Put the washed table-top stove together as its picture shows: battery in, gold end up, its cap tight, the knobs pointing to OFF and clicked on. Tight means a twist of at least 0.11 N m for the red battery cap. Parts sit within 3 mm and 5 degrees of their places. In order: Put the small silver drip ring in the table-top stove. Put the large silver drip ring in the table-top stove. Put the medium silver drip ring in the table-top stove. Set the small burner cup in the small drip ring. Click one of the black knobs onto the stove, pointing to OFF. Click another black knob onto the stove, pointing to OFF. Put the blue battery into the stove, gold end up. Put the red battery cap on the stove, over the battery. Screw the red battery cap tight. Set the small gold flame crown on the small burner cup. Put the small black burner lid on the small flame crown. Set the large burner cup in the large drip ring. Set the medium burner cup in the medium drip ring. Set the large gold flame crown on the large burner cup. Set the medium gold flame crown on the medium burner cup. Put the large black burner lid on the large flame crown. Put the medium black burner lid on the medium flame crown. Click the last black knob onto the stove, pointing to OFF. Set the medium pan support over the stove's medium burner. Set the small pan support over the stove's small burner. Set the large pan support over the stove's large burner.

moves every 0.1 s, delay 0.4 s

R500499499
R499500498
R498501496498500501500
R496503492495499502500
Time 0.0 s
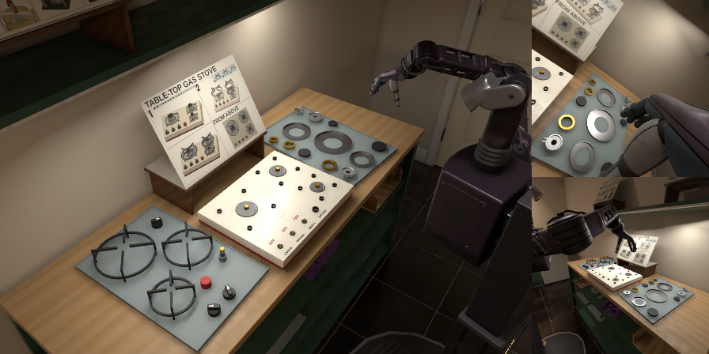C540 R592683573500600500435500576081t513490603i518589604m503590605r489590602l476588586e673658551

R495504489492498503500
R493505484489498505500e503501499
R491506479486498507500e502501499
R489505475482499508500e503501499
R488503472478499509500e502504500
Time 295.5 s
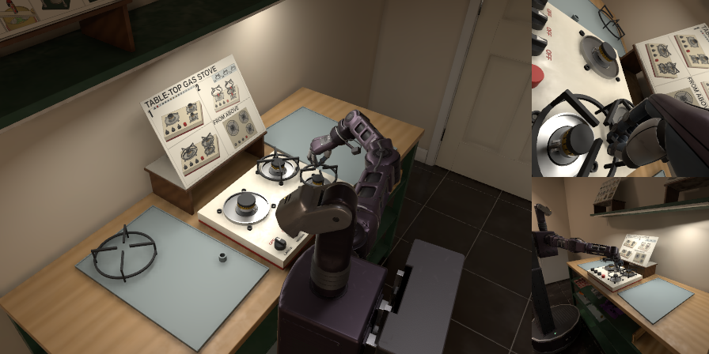C540 R540734553492598520401494489000t512532604i520544606m506545605r492535547l482535543e573684484

R499503498
R499507498
R500509499
R500509499
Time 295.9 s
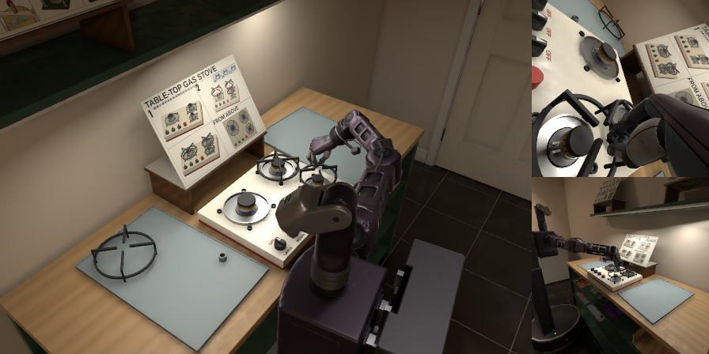C540 R540734553492598520401494489000t512532604i520544606m506545605r492535547l482535543e574684484

R499504498
R499500498500499500500
hold
hold
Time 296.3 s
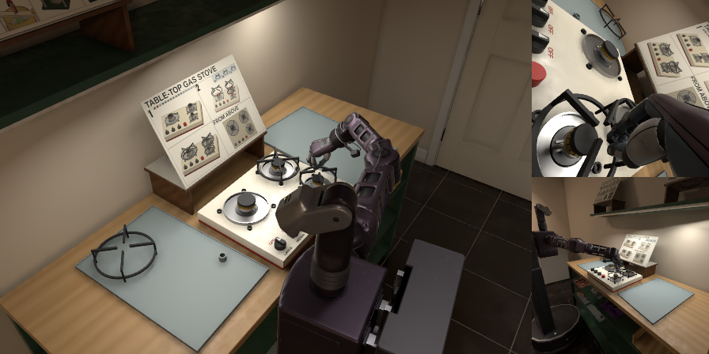C540 R540737553492598520401494489000t512532604i520544606m506545605r492535547l482535543e573684484

hold
R499499497
R499501497
R500502498
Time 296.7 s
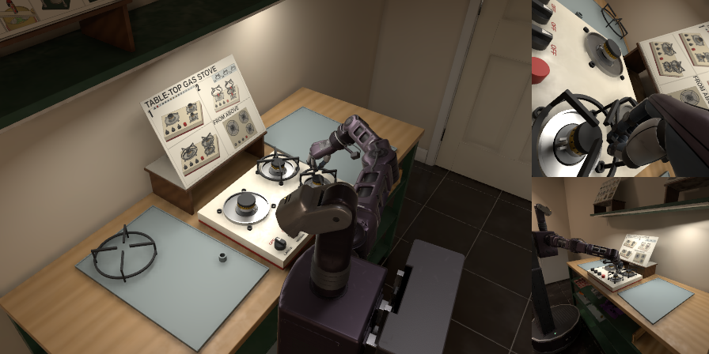C540 R540738553492598520401494488000t512532604i520544606m506545605r492535547l482535543e572684485

R499503498
R499504498
R500503498499500501500
R501501499498500502500
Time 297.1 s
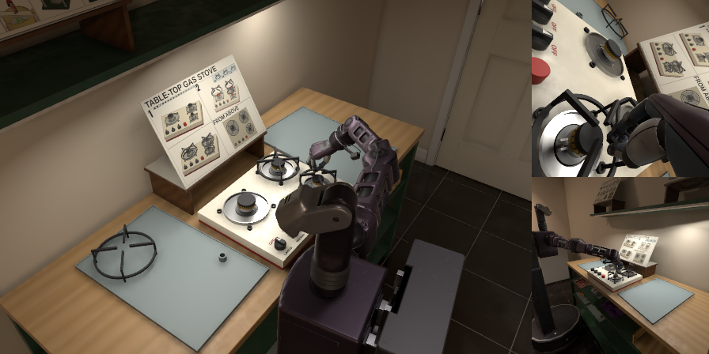C540 R540739552492598519401494488000t512532604i520544606m506545605r492535547l482535543e573684485

R500499499499500502500
hold
hold
R500499498t504525488i496486493m498487493r500501500
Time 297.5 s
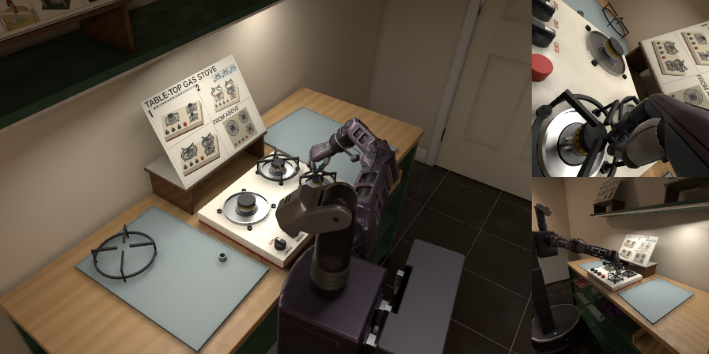C540 R540741552491598519401494488000t512532604i520544606m506545605r492535547l482535543e572685485

Rt501510497i499494498m499495498
Rt500499500i500501500m500501500r500499500
Rt500497500i499503500m500503500r500499500
Rt500496499i500506500m500505499
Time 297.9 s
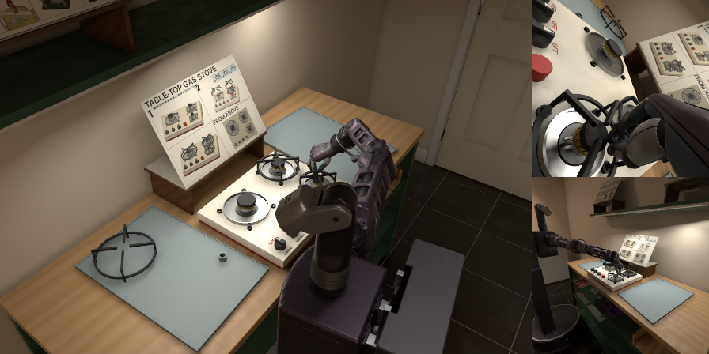C540 R540741553490598518401492489000t512532604i520544606m506545605r492535547l482535543e570685486

Rt500494500i500510500m500507500r500500502l500499501
Rt500495500i499508500r500499505l500498504
Rt500498501i499504500m499503501r500499504l500499503
R499498498t500501500
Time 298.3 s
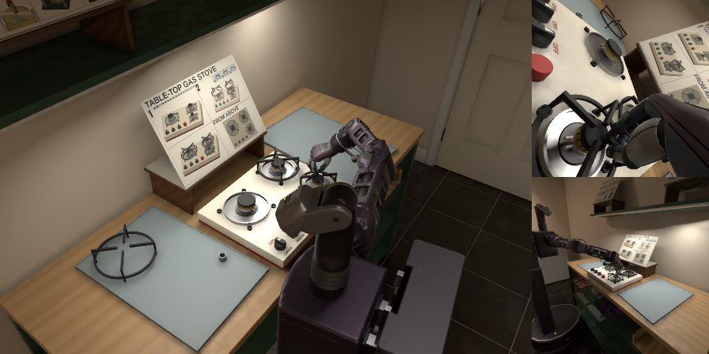C540 R540741553490598518401492489004t512529605i521545606m506547605r492535547l482535543e570685486

R499492498r500500502l500500501
R499484498l500500501
R499480498i500499500
R499479498r500500502l500500501
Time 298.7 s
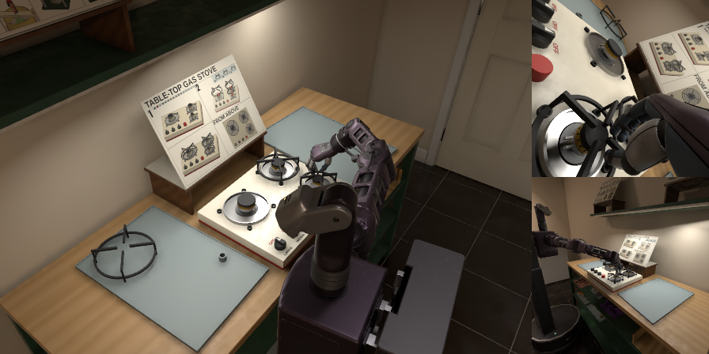C540 R540741553490598518401492489017t512524604i520554606m506553605r492534551l482533546e570685486

R500487498l501500501
Rr500500502
R499499499l500500501
Rr500500501l500500501
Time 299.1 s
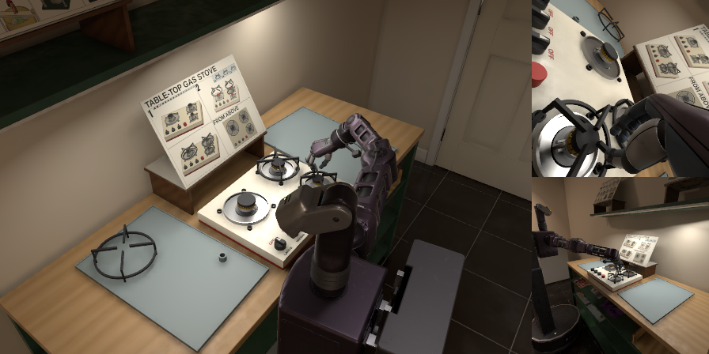C540 R540736553490598518401492488015t512526604i520553606m505553605r492534553l481533547e572684485

Rl500500501
R499499498t500497501i500505501m500498498
Rt500487502i498516502m499489489
Rt500474501i496527500m499484474l500500501
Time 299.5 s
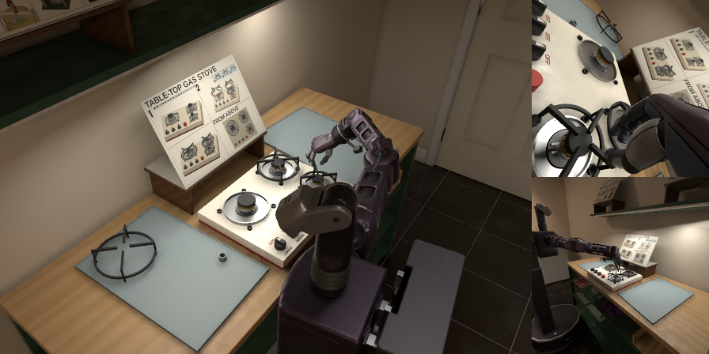C540 R540732553490598518401492489014t512526604i520553606m505553605r492534555l482533548e573684485

Rt500469499i493530498m500485466
Rt500475497i494522496m501493471
hold
hold
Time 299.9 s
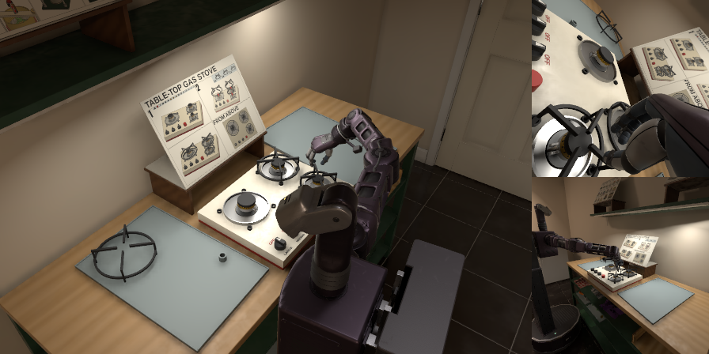C540 R540732552490598518401492489022t512519606i519562607m505546599r492534555l482533549e573684484

Rm500501496
hold
hold
hold
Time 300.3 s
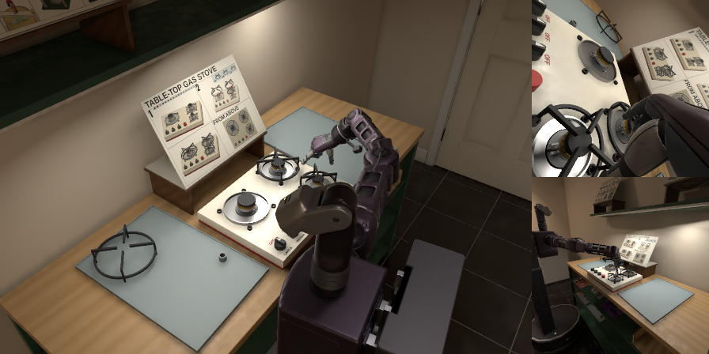C540 R540732552490598518401492489058t512491604i513588604m505535566r492533555l482533550e573684484

hold
R490498494
R479497488
R464497479499499499500
R451498472498499499500
R443499468497499499500e502502499
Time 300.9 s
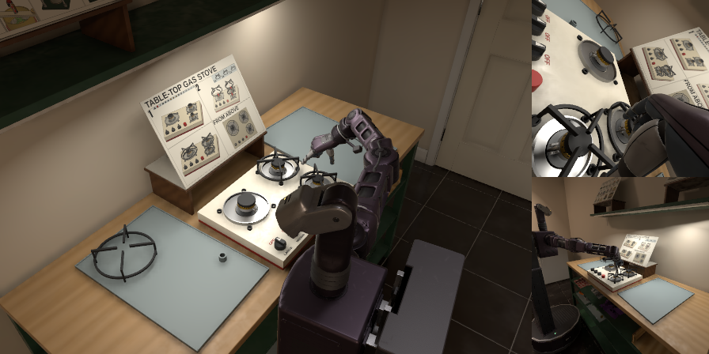C540 R540732552490598518401492489060t512490603i513589604m505536563r492533555l482533550e573684484

R441500467
R442501468498499500500
R442502467497498500500
R441503467497498499500
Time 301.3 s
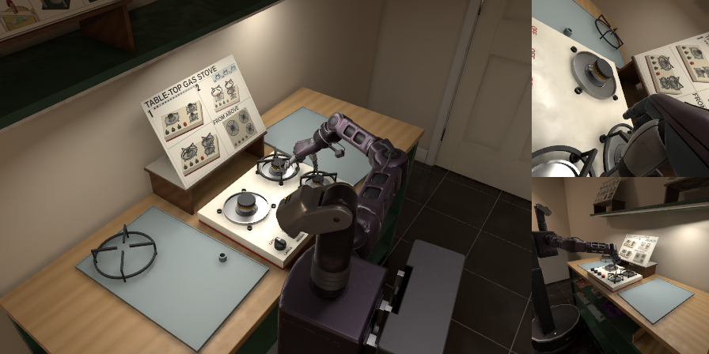C540 R523732543491598516401493488060t512490603i513589604m505536563r492533555l482533550e578683482

R441504468498499499500e473500512
R442504468498499500500e470500512
R442504467498499500500
R443504468498499499500
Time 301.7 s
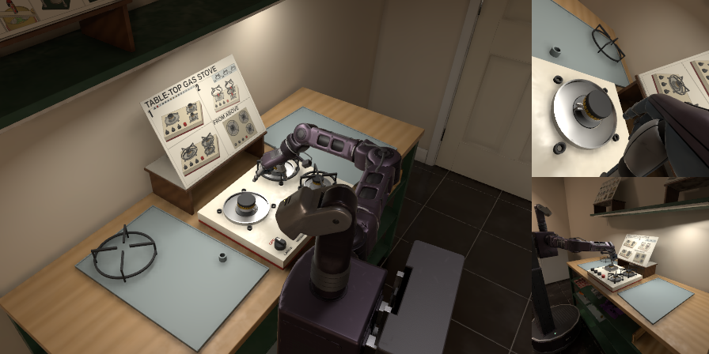C540 R497733528492599512401494486060t512490603i513589604m505536563r492533555l482533550e574683484

R442504467498499499500
R442505467498499500500e453497507
R443506468498499500500e451495503
R444506469498499499500e449498499
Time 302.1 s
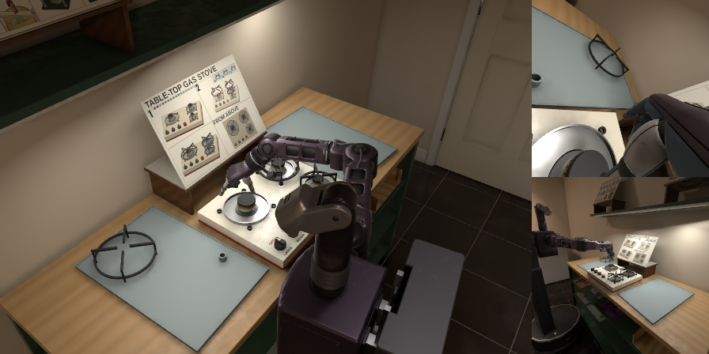C540 R472735515494599509401495485060t512490603i513589604m505536563r492533555l482533550e560684489

R443508468498499499500e444501495
R443508468498499500500
R443507468498499500500
R445507469498499499500
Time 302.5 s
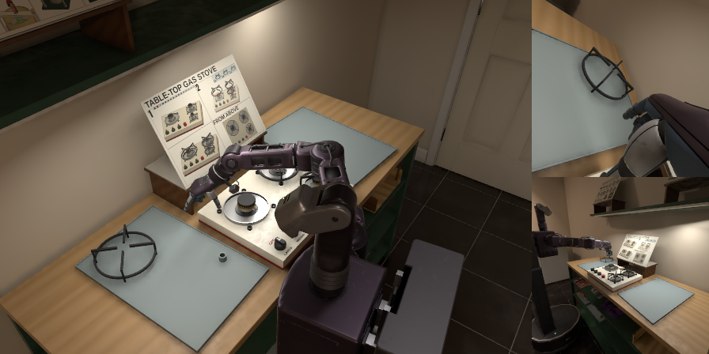C540 R447737500495600505401496483060t512490603i513589604m505536563r492533555l482533550e539684492

R448508471
R462508478499500500500
R477507486
R490504494
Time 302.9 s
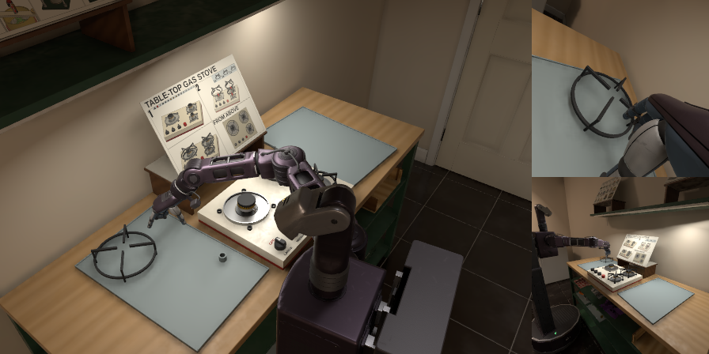C540 R421741486497600501402497482060t512490603i513589604m505536563r492533555l482533550e514686487

hold
R501499499
hold
hold
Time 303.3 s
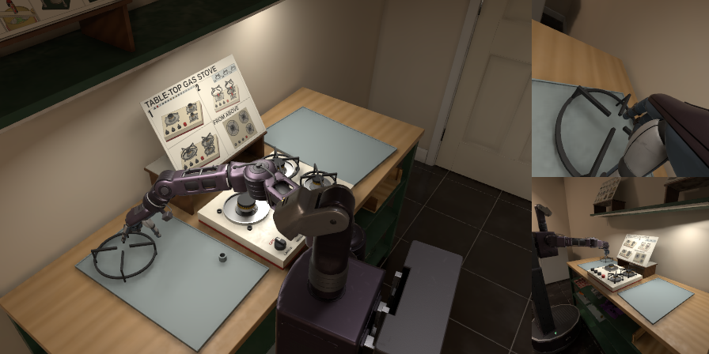C540 R407745478498600499402498481060t512490603i513589604m505536563r492533555l482533550e496690478

hold
hold
R501500499
R502500500
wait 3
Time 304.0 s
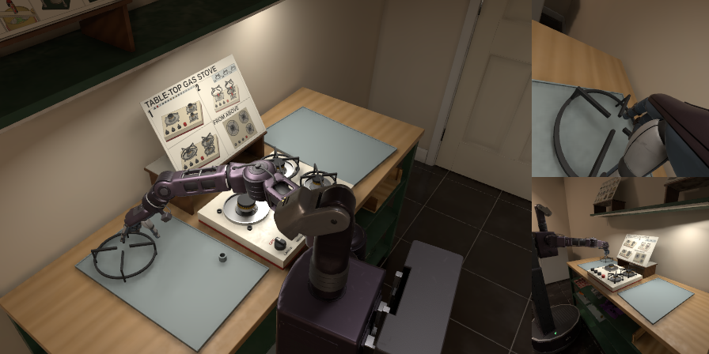C540 R406744478497600500402497481060t512490603i513589604m505536563r492533555l482533550e495690478

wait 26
R500503499
R499508499
R500513499
R500516500t501509501i500492501
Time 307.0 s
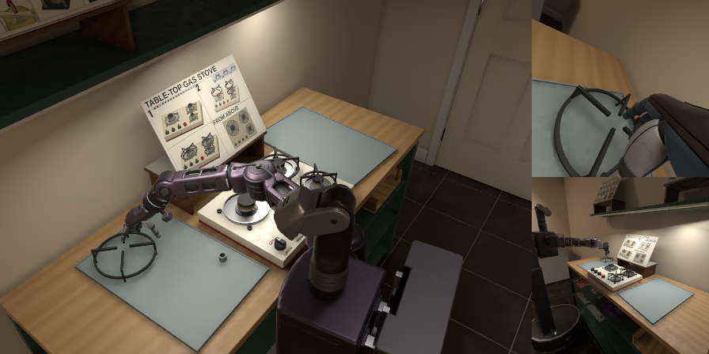C540 R407745478497600500402497481060t512490603i513589604m505536563r492533555l482533550e496690478

R500511499i500490501e498505497
R501506498t500508501i500491501e499501499
Ri500494500
Rt500514502i500486502m500500499r500500499
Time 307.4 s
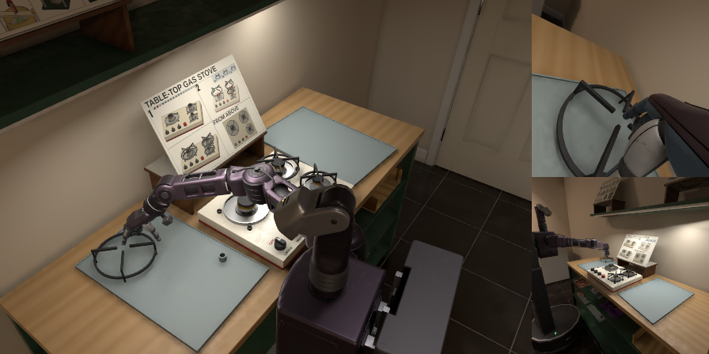C540 R407749479497600500402497481060t512490603i513589604m505536563r492533555l482533550e495692477

Rt501527500i501473500m500500497r500500498l501500498
Rt502534498i502467498
Rt502535497i503465497m500500497r500500497
Rt502537496i503463496m500500497l500500498
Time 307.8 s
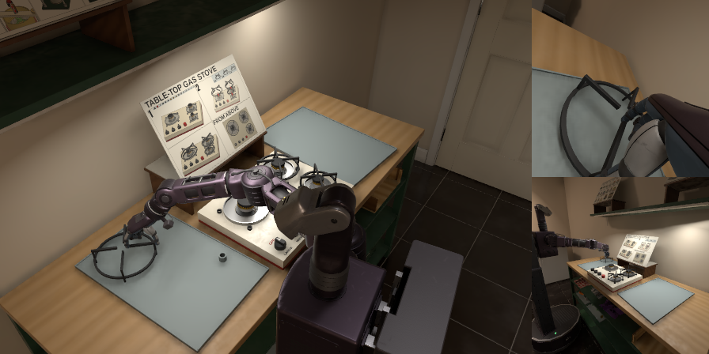C540 R407752478497600500402497481049t512497604i513580605m505536563r492533555l482533550e495693476

Ri503463495r500500498
R500499499m500500497r500500498l500500498
R500498499
R500496499m500500497r500500498l500501498
R500492499
R500489499
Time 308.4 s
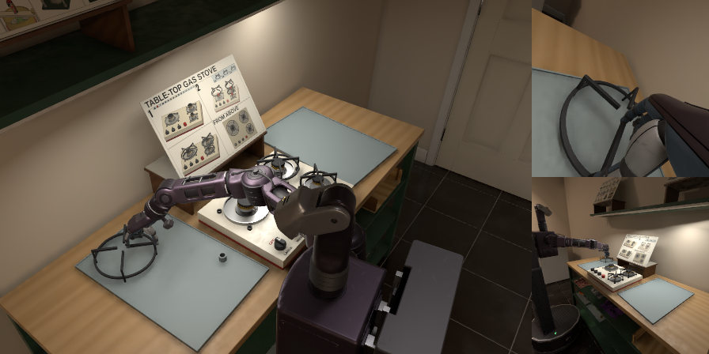C540 R407752478497600500402497481046t513500605i512579605m505536558r492533552l482533547e495693476

R501491498m500501498r500501498l500501498
R501495498
R500497499499500501500
R500498499
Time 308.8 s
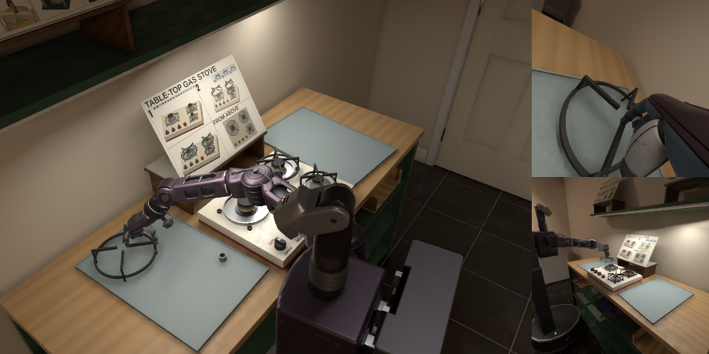C540 R407751479498600500402498481046t513499605i512579605m505536555r492533550l482534545e495693477

Rr499501499
R501498498
R501494498
R502490499
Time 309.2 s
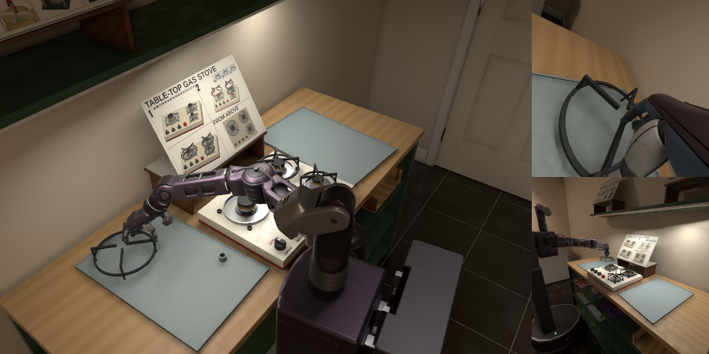C540 R406749479497600499402497481046t513499605i512579605m505537553r492534548l482535543e495692477

R505486498
R509483498
R520483497
R531485497e532484519
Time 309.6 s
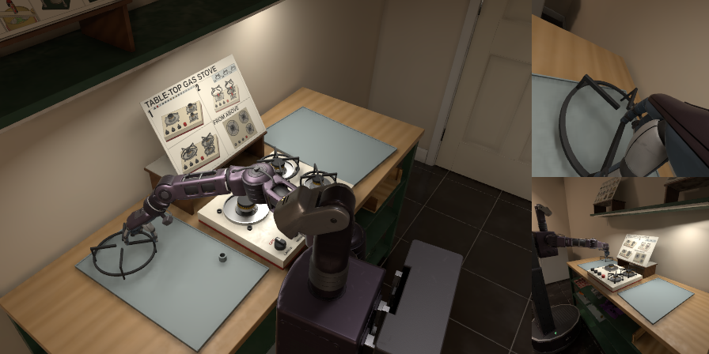C540 R407748478497600499402497481046t513499605i512579605m505537553r491535547l482535543e495692477

R538486498
R541487499
R542487500500501501500
R542487502
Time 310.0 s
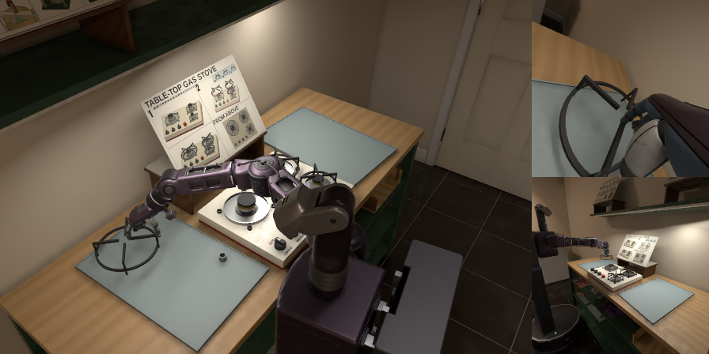C540 R411742478497600499402497481046t513499605i512579605m505537553r491535547l482535543e501688481

R542487504
R541487506
R541487509e542496504
R541486511500500500500e541496501
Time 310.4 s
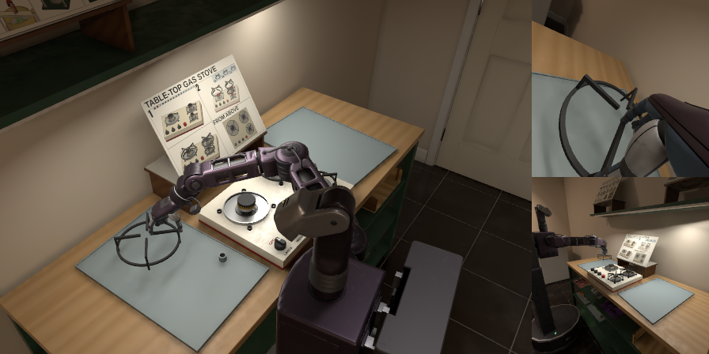C540 R428737478496600500402496482046t513499605i512579605m505537553r491535547l482535543e518682489

R540487513500501500500e540499499
R538488515e539501496
R537486518
R536487520
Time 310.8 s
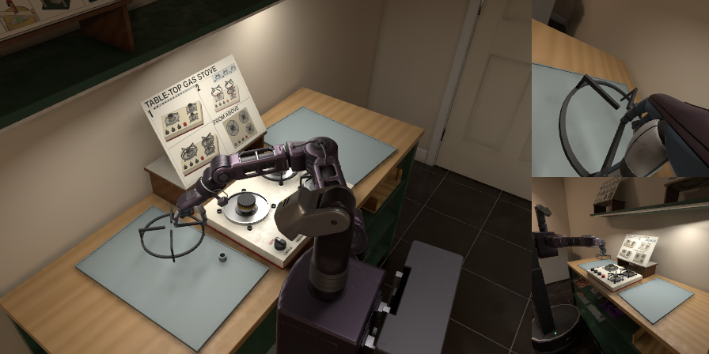C540 R446732482496600499402496483046t513499605i513579605m505537553r491535547l482535543e537681492

R535488522
R534489524500501500500
R532492527
R531496528
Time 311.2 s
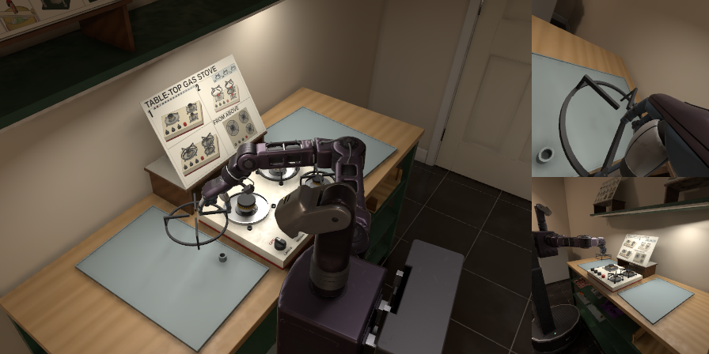C540 R463726489496600500401496484046t513499605i513579605m505537553r491535547l482535543e554680491

R530498530
R528499531500501500500
R526500531
R523502530
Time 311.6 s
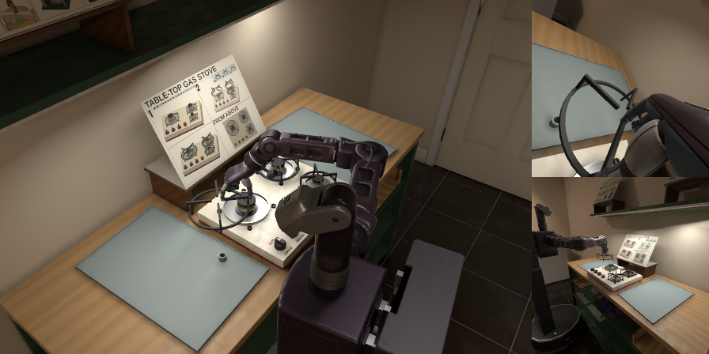C540 R478722500496600500401496485046t512499605i513579605m505537553r491535547l482535543e566682487

R516509523
R509516514
R504521505
R501523501
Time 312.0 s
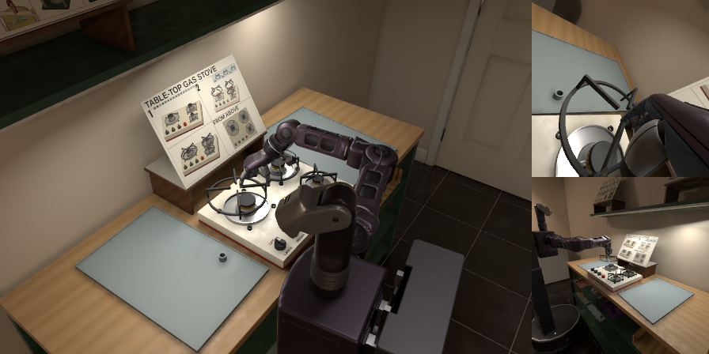C540 R491723514496600499401496485046t512499605i513579605m505537553r491535547l482535543e571683485

R500518499
R500510499
R500504498
hold
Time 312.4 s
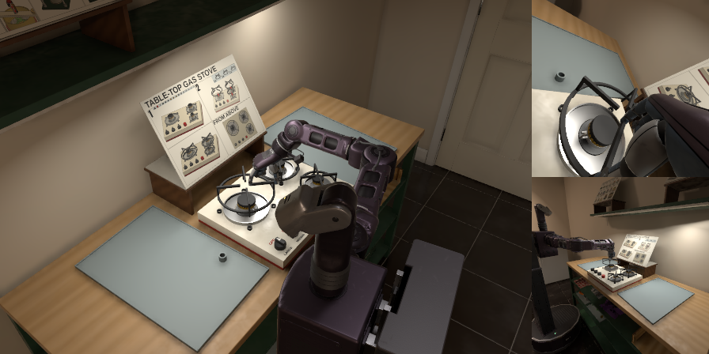C540 R495729522496600499401496485046t512499605i512579605m505537553r491535547l482535543e571683485

hold
hold
hold
hold
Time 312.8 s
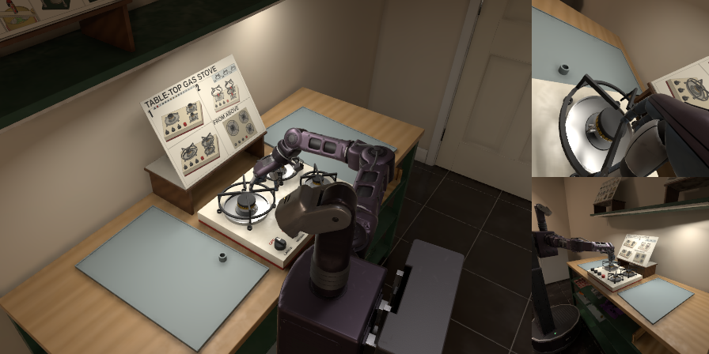C540 R496736522496600499401496485046t512499605i512579605m505537553r491535547l482535543e570684486

R499498499
hold
hold
hold
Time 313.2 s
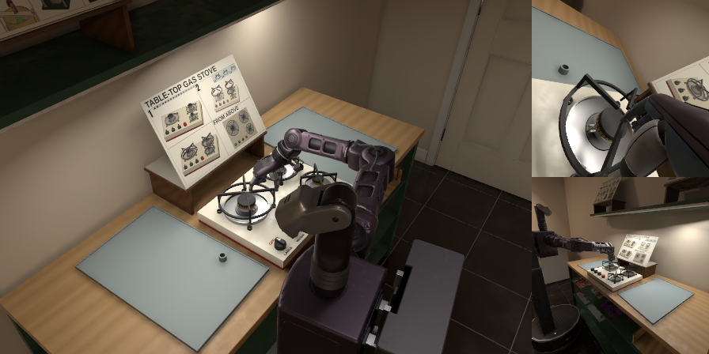C540 R496736522496600499401496485046t512499605i512579605m505537553r491535547l482535543e570684486

R499499498
R499502498500501501500
R500504498
R501504497
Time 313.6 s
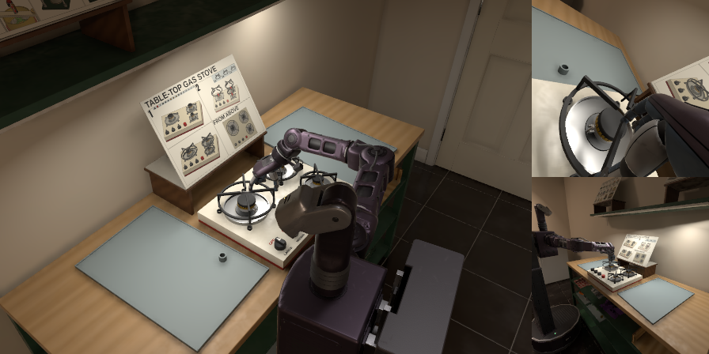C540 R495736522496600499401496485046t512499605i512579605m505537553r491535547l482535543e570684486

R500503497
R500503498
R499504499
R499504499
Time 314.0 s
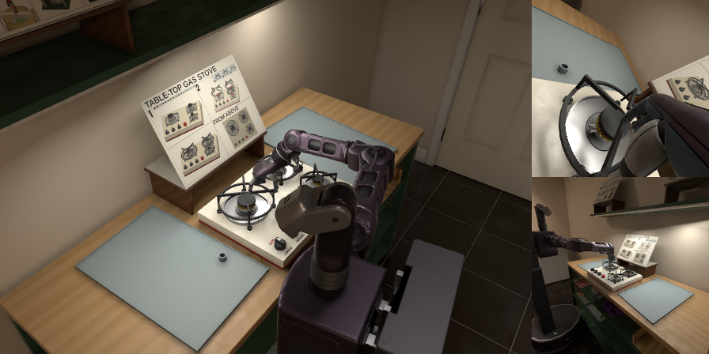C540 R495737522496600499401496486046t512499605i512579605m505537553r491535547l482535543e570684486

R500504499
hold
hold
R500498498t503535497i503465496r500501500
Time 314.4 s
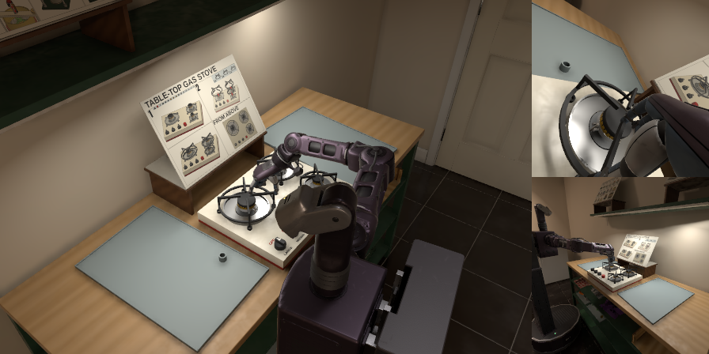C540 R495739521496600499401496486046t512499605i512579605m505537553r491535547l482535543e570684486

R500499498t501517501i501483501
Rt500499500i499500500r500499500
Rt500498500i499502500r500499500
Rt500496500i500504500
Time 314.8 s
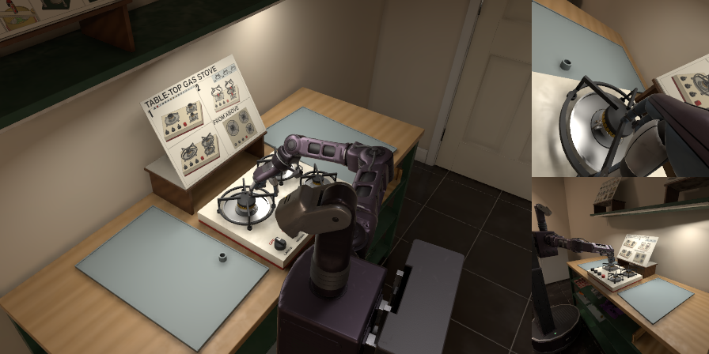C540 R495741521496600499401496486046t512499605i512579605m505537553r491535547l482535543e570684486

Rt500495499i500507499m500499503r500500502l500499502
Rt500495499m500500505r500499505l500499503
Rt500498500i500503500m500500505r500499504l501498505
Rm500500505l500499503
